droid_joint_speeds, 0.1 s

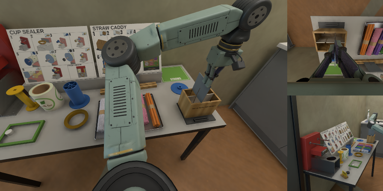R joints -4 112 73 93 69 104 86, 568 -356 239, 4 0 -100, 1 100 0, 2. Torso joints 570. Base. Camera 236 -14 551, 69 -12 -72, -17 -98 0

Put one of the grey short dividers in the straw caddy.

[0.01, -0.08, 0.07, -0.02, 0.02, -0.02, 0.03, 1.00, 0.000, 0.000, 0.000, 0.00]
